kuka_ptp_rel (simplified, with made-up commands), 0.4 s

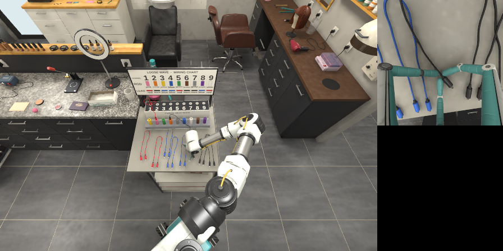R joints 73 75 -120 121 58 -55 -129, 370 -386 859, 0 0 -100, -99 -11 0, 10, tips 0 -10 167, 10 6 168, -11 6 168. Torso joints 533. Base. Head -42 57. Camera 25 -57 2044, 40 -35 -85, -66 -75 0

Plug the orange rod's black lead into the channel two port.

PTP_REL {A1 -0.01, A2 0.00, A3 0.02, A4 -0.04, A5 0.04, A6 0.02, A7 -0.05}
GRIP(6.7)
SET_thumb({thumb_x 0.0, thumb_y 5.5, thumb_z 0.4})
SET_index({index_x 3.4, index_y 1.9, index_z -0.7})
SET_middle({middle_x -3.8, middle_y 1.2, middle_z 0.2})
